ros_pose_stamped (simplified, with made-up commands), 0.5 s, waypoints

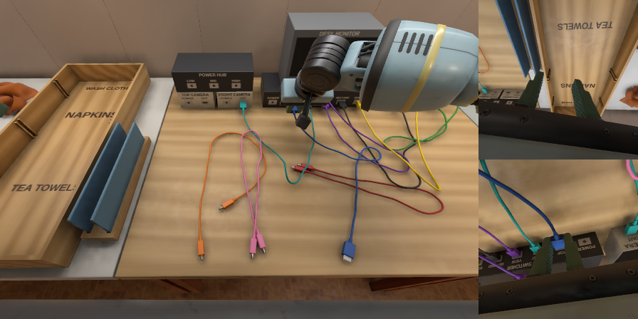R 669 -153 60, 50 -1 -87, 0 100 0, 19. L 461 389 235, 26 -6 -96, 26 97 0, 45. Base. Head 0 53. Camera 211 0 431, 60 0 -80, 0 -100 0
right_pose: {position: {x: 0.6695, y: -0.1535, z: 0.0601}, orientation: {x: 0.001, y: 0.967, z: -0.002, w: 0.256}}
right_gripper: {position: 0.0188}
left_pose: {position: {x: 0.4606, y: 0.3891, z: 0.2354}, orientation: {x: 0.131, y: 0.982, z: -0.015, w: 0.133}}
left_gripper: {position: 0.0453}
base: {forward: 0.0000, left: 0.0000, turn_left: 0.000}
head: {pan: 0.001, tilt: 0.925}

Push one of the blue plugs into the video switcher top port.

right_pose: {position: {x: 0.6840, y: -0.1546, z: 0.0399}, orientation: {x: -0.001, y: 0.966, z: -0.002, w: 0.257}}
right_gripper: {position: 0.0000}
left_pose: {position: {x: 0.4606, y: 0.3892, z: 0.2354}, orientation: {x: 0.131, y: 0.982, z: -0.015, w: 0.133}}
head: {pan: 0.001, tilt: 0.922}
